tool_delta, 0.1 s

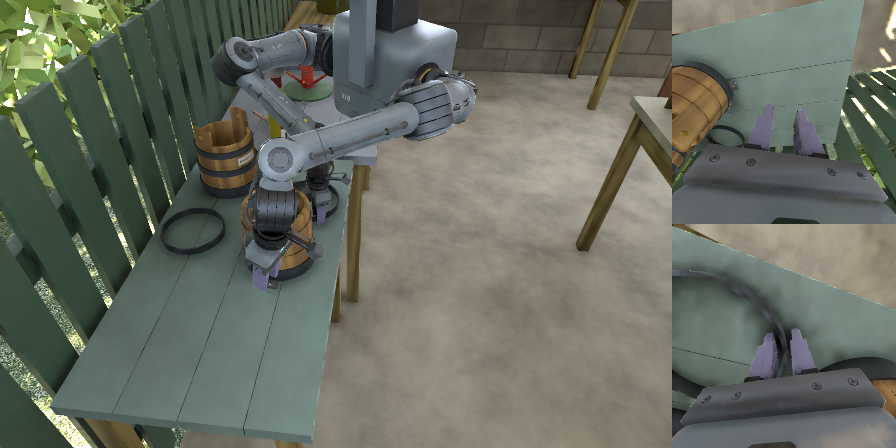R -60 955 1123, -1 100 0, 37 0 -93, 22. L -148 706 640, -19 98 10, -45 0 -89, 30. Base. Camera 970, 0 66 75, 100 1 0

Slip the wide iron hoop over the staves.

R500500500500500500478 B500500500
